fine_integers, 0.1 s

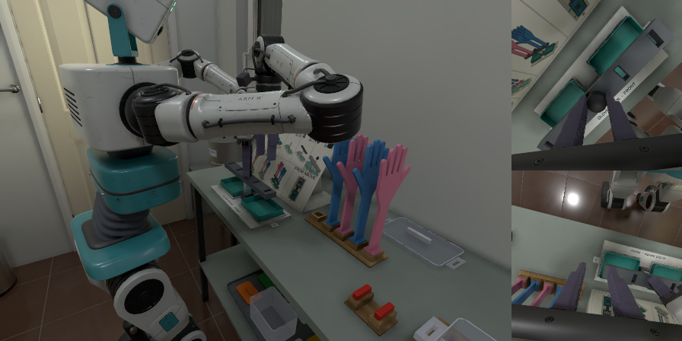R 321 -241 261, -1 0 -100, 7 100 0, 38. L 401 -61 126, 0 1 -100, -75 -66 -1, 32. Base. Camera -139 -736 497, 60 70 -39, 76 -65 2
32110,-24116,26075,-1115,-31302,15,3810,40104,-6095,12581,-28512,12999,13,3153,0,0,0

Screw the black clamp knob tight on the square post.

32129,-24138,26048,-1113,-31300,18,3810,40121,-6102,12596,-24968,18993,168,2156,1,1,0
